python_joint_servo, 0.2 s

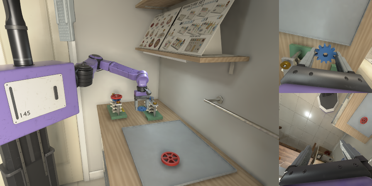R joints 157 -1 16 49 48 -139 67, 508 -165 581, 0 0 -100, 0 100 0, 94. L joints 79 131 86 118 65 89 -79, 211 590 135, 0 -1 -100, -63 -78 0, 65. Torso joints 834. Base. Camera 764 -285 572, -52 80 -30, 84 55 1
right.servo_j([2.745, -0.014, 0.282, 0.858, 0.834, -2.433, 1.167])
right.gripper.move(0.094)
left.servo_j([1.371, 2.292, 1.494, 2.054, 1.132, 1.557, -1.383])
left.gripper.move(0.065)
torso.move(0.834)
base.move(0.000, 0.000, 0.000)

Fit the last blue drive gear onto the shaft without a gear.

right.servo_j([2.743, -0.015, 0.282, 0.855, 0.835, -2.436, 1.170])
left.servo_j([1.331, 2.247, 1.598, 1.819, 1.184, 1.652, -1.629])
left.gripper.move(0.055)
